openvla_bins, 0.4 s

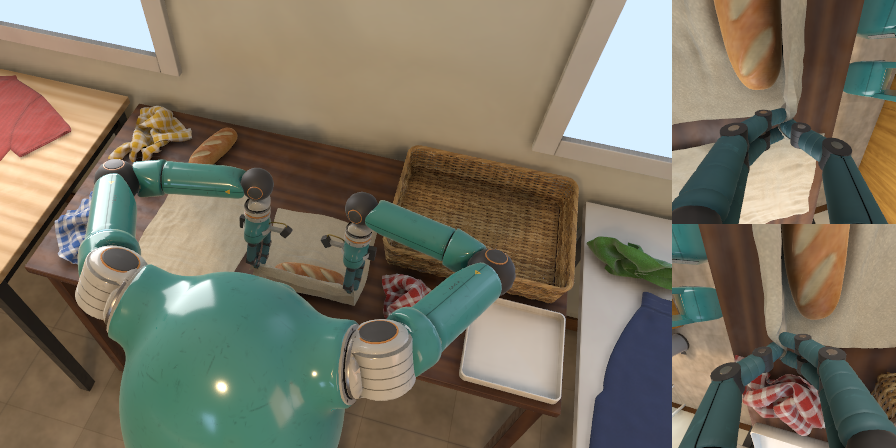R 35 147 1389, -9 77 64, 26 -60 76, 0, tips 0 -9 145, 12 2 147, -12 3 146. L -193 92 1420, -9 77 64, -28 59 -75, 0, tips 0 5 145, 12 -3 147, -12 -5 147. Base. Camera 2050, 2 -58 -81

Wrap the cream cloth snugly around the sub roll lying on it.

135 109 145 106 123 131 1 128 128 128 128 128 128 128 128 128 135 110 144 106 122 132 0 128 128 128 128 128 128 128 128 128 128 128 128
